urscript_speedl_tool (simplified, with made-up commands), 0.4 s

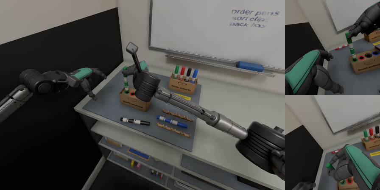R -63 286 448, -71 43 56, 62 0 78, 5, tips 14 31 124, 16 57 126, 7 44 65, -10 42 57, -21 41 52. L -188 350 412, 34 91 26, -21 34 -92, 91, tips 15 6 124, 23 -100 125, 6 -100 125, -10 -40 66, -21 -40 59. Base. Head -2 36. Camera 491, 0 69 72, 100 0 0

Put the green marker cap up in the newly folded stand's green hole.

right: speedl(in_tool([-0.009, 0.001, 0.005, 0.00, 0.00, 0.00]), a=5)
right: rq_move(255)
right: set_thumb([0.000, 0.000, 0.000])
right: set_index([0.000, 0.000, 0.000])
right: set_middle([0.000, 0.000, 0.000])
right: set_ring([0.000, 0.000, 0.000])
right: set_little([0.000, 0.000, 0.000])
left: speedl(in_tool([0.000, 0.000, 0.000, 0.00, 0.00, 0.00]), a=5)
left: rq_move(13)
left: set_thumb([0.000, 0.000, 0.000])
left: set_index([0.000, 0.000, 0.000])
left: set_middle([0.000, 0.000, 0.000])
left: set_ring([0.000, 0.000, 0.000])
left: set_little([0.000, 0.000, 0.000])
set_base([0.000, 0.000, 0.000])
set_head([0.00, 0.00])
